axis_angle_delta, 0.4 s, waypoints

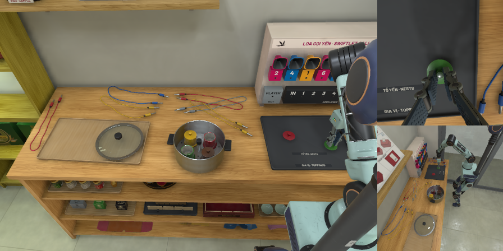R 479 -150 44, 1 -1 -100, 19 -98 1, 15. Base. Camera -319 443 1006, 68 4 -73, 3 -100 -3

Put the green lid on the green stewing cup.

position: -1.7 14.3 5.7; rotation: 0.36 -0.05 0.93 1.2; gripper: 1.2
